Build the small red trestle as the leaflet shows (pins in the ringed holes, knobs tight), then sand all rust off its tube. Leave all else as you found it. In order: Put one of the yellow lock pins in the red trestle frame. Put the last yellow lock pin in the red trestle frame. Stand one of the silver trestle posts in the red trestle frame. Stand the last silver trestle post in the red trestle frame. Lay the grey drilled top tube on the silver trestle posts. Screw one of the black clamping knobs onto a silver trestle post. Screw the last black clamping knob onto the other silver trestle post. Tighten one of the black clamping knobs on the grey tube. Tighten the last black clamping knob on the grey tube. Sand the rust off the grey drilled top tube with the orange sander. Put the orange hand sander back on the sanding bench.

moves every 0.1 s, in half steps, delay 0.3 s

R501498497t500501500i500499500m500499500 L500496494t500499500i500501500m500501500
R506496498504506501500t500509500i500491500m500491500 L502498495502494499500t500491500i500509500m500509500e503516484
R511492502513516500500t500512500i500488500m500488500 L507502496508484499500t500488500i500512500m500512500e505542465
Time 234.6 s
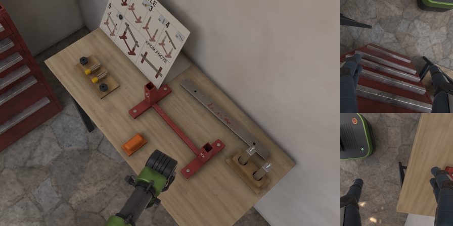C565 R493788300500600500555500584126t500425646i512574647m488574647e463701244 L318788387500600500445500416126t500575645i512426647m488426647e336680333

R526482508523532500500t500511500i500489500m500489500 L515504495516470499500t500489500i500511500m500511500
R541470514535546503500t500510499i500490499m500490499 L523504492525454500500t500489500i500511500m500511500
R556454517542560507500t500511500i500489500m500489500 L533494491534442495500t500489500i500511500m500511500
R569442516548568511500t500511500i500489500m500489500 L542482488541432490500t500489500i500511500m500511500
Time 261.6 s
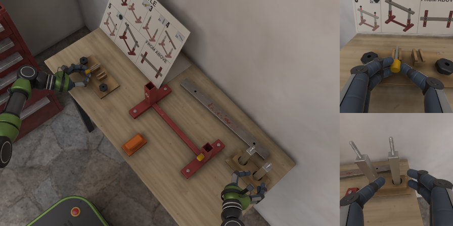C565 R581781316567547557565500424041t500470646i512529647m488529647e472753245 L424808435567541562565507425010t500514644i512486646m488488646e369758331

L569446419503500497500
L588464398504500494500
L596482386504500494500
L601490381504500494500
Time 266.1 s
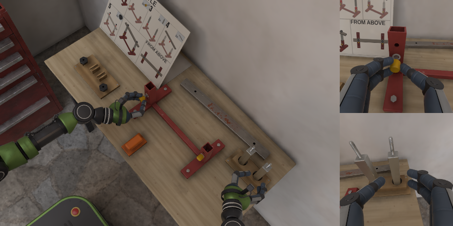C565 R581781316567547557565500424041t500470646i512529647m488529647e472753245 L483796398566535566569507428010t500514644i512486646m488488646e369759320

L510498509
L508498510
hold
hold
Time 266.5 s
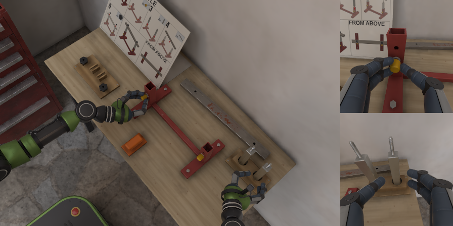C565 R581781316567547557565500424041t500470646i512529647m488529647e472753245 L485796400566535566569507428010t500514644i512486646m488488646e371759321

L506498504
hold
hold
R507506508
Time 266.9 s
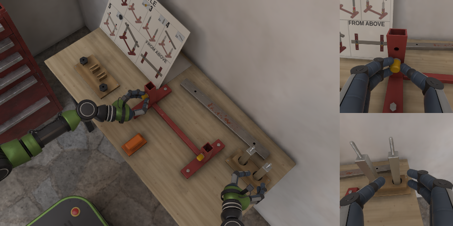C565 R581780316567547557565500424041t500470646i512529647m488529647e472753245 L485796400566535566569507428009t500514644i512487645m488488646e371759321

R515516518
R527528531
R536538538500498500500
R539542539
R538540538
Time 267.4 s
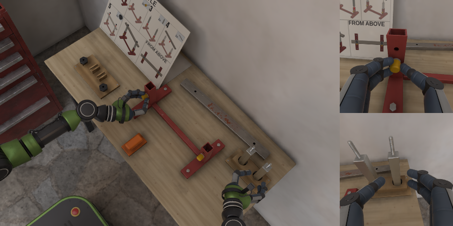C565 R583782318567547557565500424041t500470646i512529647m488529647e475752247 L485796400566535566569507428009t500514644i512487645m488488646e371759322

R533534533
R528526526
R519518517
hold
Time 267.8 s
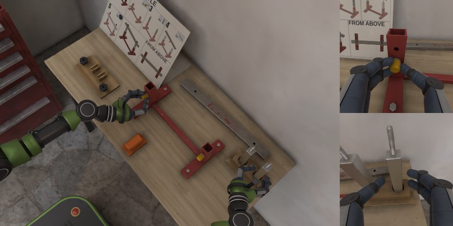C565 R589789324567547558565500424041t500470646i512529647m488529647e483747250 L485796400566535567569507428009t500514644i512487645m488488646e371759321

hold
hold
hold
hold
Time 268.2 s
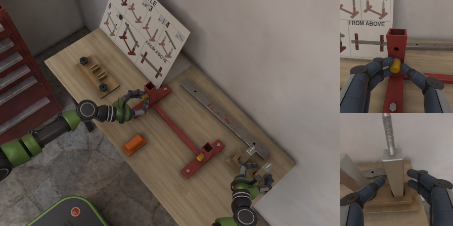C565 R591791326567547558565500424041t500470646i512529647m488529647e487745252 L485796400566534567569507428009t500514644i512487645m488488646e371759321

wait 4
L500500500
hold
hold
hold
L497498499
hold
hold
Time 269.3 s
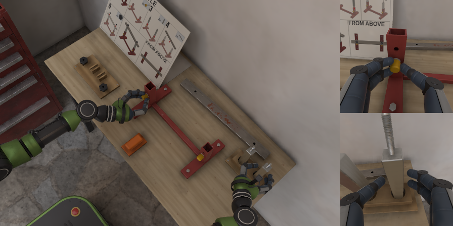C565 R592791326567547558565500424041t500470646i512529647m488529647e487745252 L485796400566534566569507428009t500514644i512487645m488488646e371759321

Lt500487495i500513495m500512495
Rt500505500i500495500m500495500 Lt500491497i500509497m500509497
Lt500497499i500503499m500503499
Rt500505500i500495500m500495500 Lt500501500i500499500m500499500
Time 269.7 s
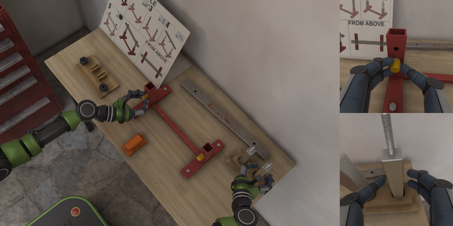C565 R592791326567547558565500424041t500470646i512529647m488529647e487745252 L485796400566535566569507428009t500514644i512487646m488488646e371759321

Rt500505500i500495500m500495500 Lt500502500i500498500m500498500
Rt500505500i500495500m500495500 Lt500503500i500497500m500497500
Rt500505500i500495500m500495500 Lt500504500i500495500m500495500
Rt500505500i500495500m500495500 Lt500514500i500485500m500484500
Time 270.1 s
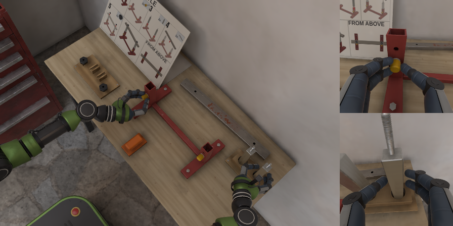C565 R592791326567547558565500424030t500476646i512523647m488523647e487745252 L485796400566535566569507428013t500516645i512485646m488486646e371759321

Rt500505500i500495500m500495500 Lt500515500i500484500m500484500
Rt500505498i500496499m500496499 Li500489500
Rt500514494i500490496m500490496 Lt500505500
Rt500521490i500483493m500484493
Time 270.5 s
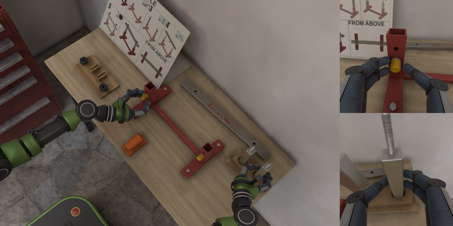C565 R592791326567547558565500424022t500480646i512519647m488519647e487745252 L485796400566535566569507428037t500528645i512473646m488474647e371759321

Rt500522489i500482492m500482492
R498494501t500522490i500481493m500481493 L497498497
R498476501 L485494488
R497452499 L469488479
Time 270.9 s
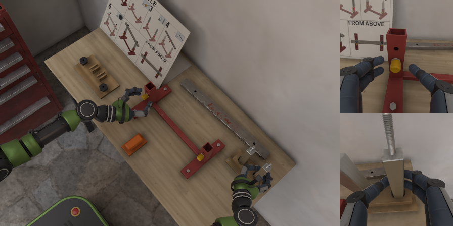C565 R592791326567547558565500424019t500482644i512518647m488518646e487745252 L485796400566535566569507428047t500532645i512469646m488468646e371759321

R495416498t500521491 L440480466503502501500
R487390492 L416472463512504504500
R471374483 L409468474533510510500
R450370471 L415470491554516515500
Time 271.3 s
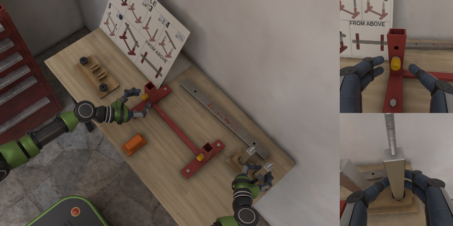C565 R592786327567547558565500424019t500482644i512518647m488518647e485746252 L482795397567535566568507427047t500532645i512469646m488468646e367759318

R427382460 L423474510569520523500
R408396460 L427476521577524526500
R390414476500502500500 L429480529580526530500
R380428501 L429482533578526530500
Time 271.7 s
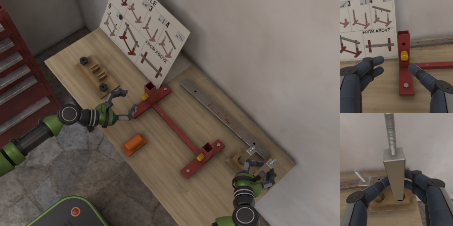C565 R586767323567547558565500424019t500482644i512518647m488518647e479750249 L469790395569524568562528427047t500532645i512469646m488468646e359758310

R374446535 L428486537577528533500
R376462564500502500500 L427490540576528535500
R381474585 L426494544574528538500
R388482598 L426496544573530540500
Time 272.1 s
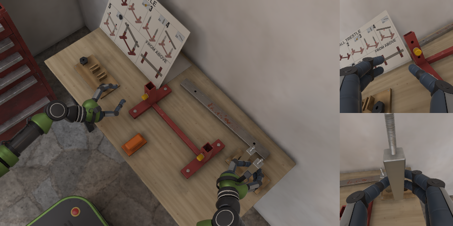C565 R569756322567547557565500424019t500482644i512518647m488518647e466755246 L458786400576507564545565439047t500532645i512469646m488468646e359757305

R390488604502502499500 L427496546570530544500
R392490605 L426496544569532546500
R393494607502502499500 L427496546566532549500
R395494608 L425496547562532553500
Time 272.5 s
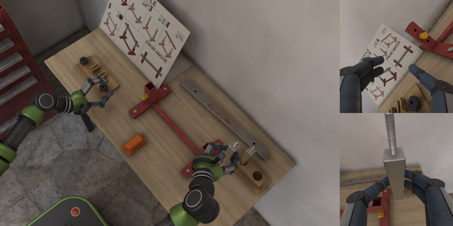C565 R552753336568548556564500423019t500482644i512518647m488518647e458757247 L448785407585500552521591465047t500532645i512469646m488468646e363758305

R399496611 L425496547561532555500
R399496611500502500500 L424494549558534558500
R399496611 L424494549555534561500
R399496611 L424492549551534563500
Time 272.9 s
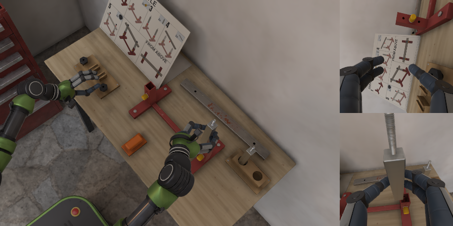C565 R536752353569547555563500422019t500482644i512518647m488518647e454757250 L437785414592508538492600498047t500532645i512468646m488468646e366758309

R399498611 L421492548546534567500
R399496611 L422490550542534568500
R398498609500500500500t500520492i500480492m500480492 L422490550537534572500
R399496611 L422490550532534576500
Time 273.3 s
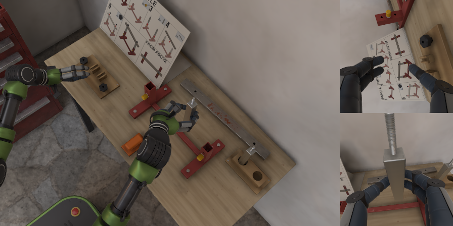C565 R521752370569548554562500421019t500482644i512518647m488518647e453756256 L425785421592529526464588530047t500532645i512468646m488468646e368759316

R398496609 L422490550527534578500
R400498608 L423488552523532579500
R404504603502500499500 L423488552517532581500
R414512593 L423488552512530583500
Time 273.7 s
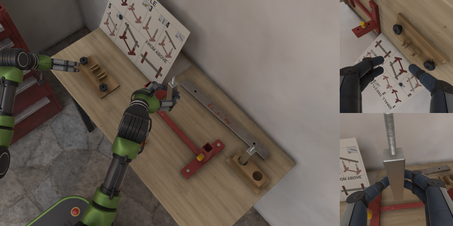C565 R506752388570548554561499421019t500482645i512518647m488518647e451753267 L413785429579558518442562554047t500532645i512468646m488468646e369759326

R436524566 L421488553503528583500
R461530539 L421490555497526584500
R482526515 L423490552490522582500
L430490549486518577500
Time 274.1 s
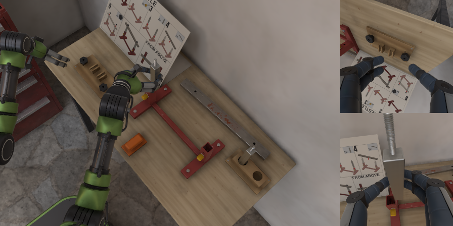C565 R493754404570547553561499421019t500482645i512518647m488518647e448749277 L400784438550585512433530568047t500532645i512468646m488468646e371757337

L442492541486514564500
L455494530489510548500
L472496516493506530500
hold
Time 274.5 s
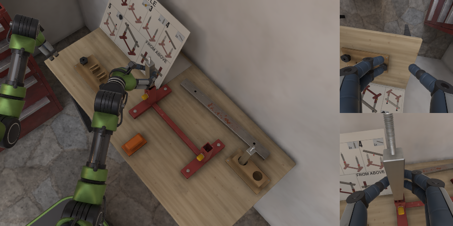C565 R491757406570547554561500421019t500482645i512518647m488518647e448748278 L388784446513599503434506575047t500532645i512468646m488468646e375754350

R499496496 L494496500
hold
hold
hold
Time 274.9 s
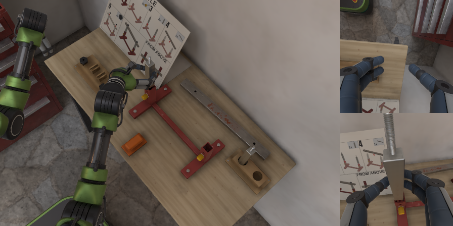C565 R491758406570547554561500421019t500482645i512518647m488518647e448748278 L385783448500600500435500576047t500532645i512468646m488468646e377752354

hold
hold
hold
R500496494 L501498496
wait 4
R499500496
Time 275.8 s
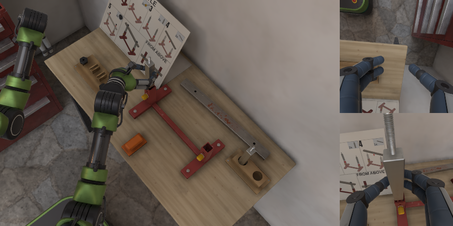C565 R491757406570547554561500421019t500482645i512518647m488518647e448748278 L385783448500600500435500576047t500532645i512468646m488468646e377752354

R499504496499498498500
R499508496
R499512496
R501512496
R499512496
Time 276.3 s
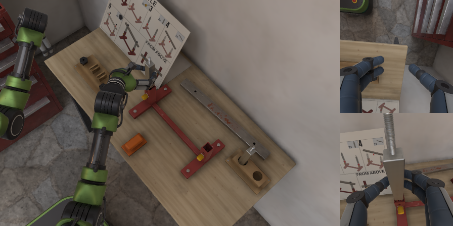C565 R491758406570547554562499421019t500482645i512518647m488518647e448749278 L385784448500600500435500576047t500532645i512468646m488468646e377752354

R499512498
R499512498
R499512498
R499512496
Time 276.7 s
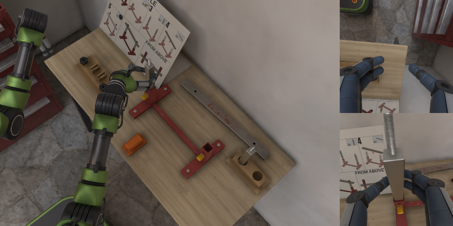C565 R491760405570547554562499421019t500482645i512518647m488518647e448749277 L385783448500600500435500576047t500532645i512468646m488468646e377752354

R499512496
R499514496
R499512496
R499514496
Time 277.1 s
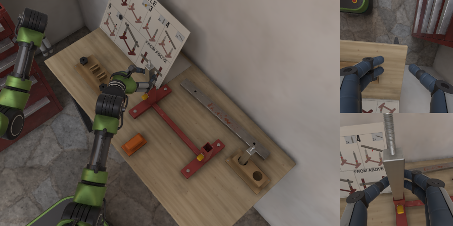C565 R491763406570547554562499421019t500482645i512518647m488518647e448749277 L385784448500600500435500576047t500532645i512468646m488468646e377752354

R501512496
R501512496
R501512497
R499512498
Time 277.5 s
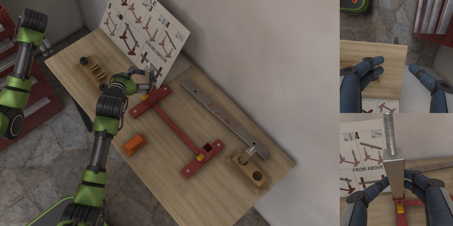C565 R491765405570547554562499421019t500482645i512518647m488518647e448749276 L385783448500600500435500576047t500532645i512468646m488468646e377752354

R499514498
R499512496
R499512496
R499512496
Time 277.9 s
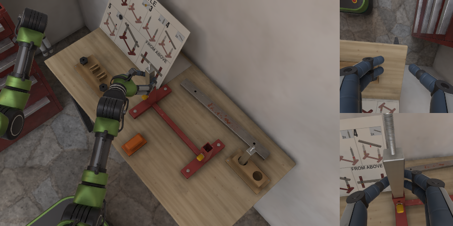C565 R491768406570547554562499421019t500482645i512518647m488518647e448749276 L385783448500600500435500576047t500532645i512468646m488468646e377752354

R499512496
R499514496
R499514496
R499514496
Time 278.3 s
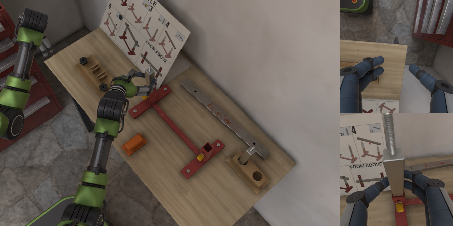C565 R491770406570547554562499421019t500482645i512518647m488518647e447749276 L385783448500600500435500576047t500532645i512468646m488468646e377752354

hold
R499504498
hold
Rt500519492i500480491m500480491
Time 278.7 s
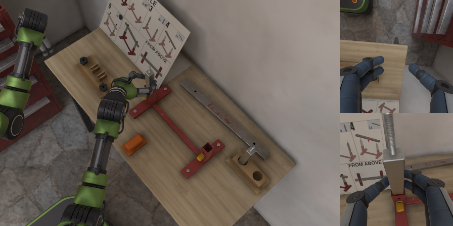C565 R491772405570547554562499421019t500482645i512518647m488518647e447750276 L385784448500600500435500576047t500532645i512468646m488468646e377752354

hold
hold
Rt500514495i500486494m500486494
Rt500504499i500496499m500496499
Rt500499500i500501500m500501500
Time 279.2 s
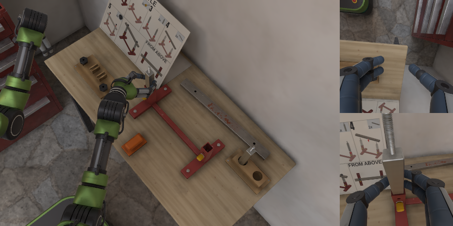C565 R490772406570547554562499422021t500481645i512519647m488519647e447749276 L385783448500600500435500576047t500532645i512468646m488468646e377752354

Rt500498500i500502500m500502500
Rt500497500i500503500m500503500
Rt500496500i500505500m500504500
R501498496t500491500i500509500m500509500
Rm500507500
hold
Ri500502500
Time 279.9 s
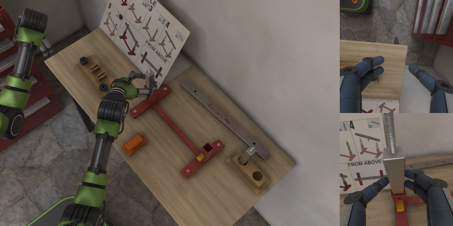C565 R490773406570547554562499422031t500475645i512524647m488524647e447749276 L385784448500600500435500576047t500532645i512468646m488468646e377752354

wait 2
R496498493
R483496481
R468494462
R451490432
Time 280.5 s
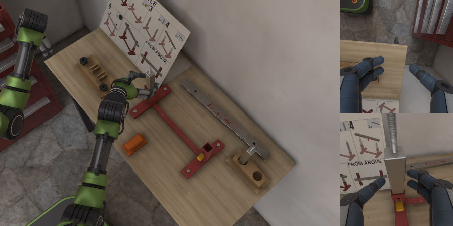C565 R491773405570547554562499421041t500470645i512529647m488529647e447750276 L385783448500600500435500576047t500532645i512468646m488468646e377752354

R450488405
R479490383
R519492371500498500500
R561496371 L501496497
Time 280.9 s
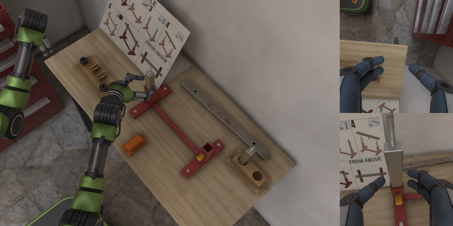C565 R486772400570547554562499422041t500470645i512529647m488529647e445753268 L385784448500600500435500576047t500532645i512468646m488468646e377752354

R586498375
R598500380
R601500383
R603500382
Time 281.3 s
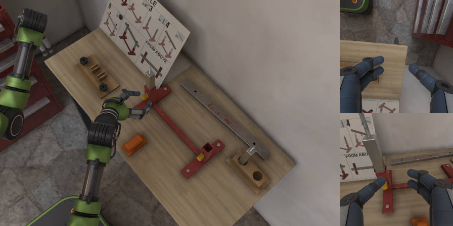C565 R488771381569547555563499422041t500470645i512529647m488529647e444758250 L385783448500600500435500576047t500532645i512468646m488468646e377752354

R603500382502500499500
R603502382
R603502382502498499500
R604502384
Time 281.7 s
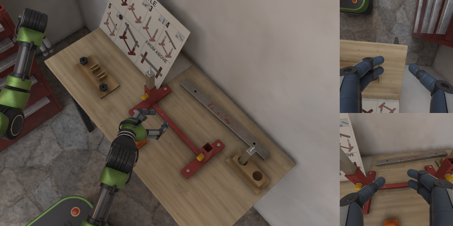C565 R504772363569547555563499422041t500470645i512529647m488529647e442759239 L385783448500600500435500576047t500532645i512468646m488468646e377752354

R604502384
R604500384
R604502384500500500500
R608502389
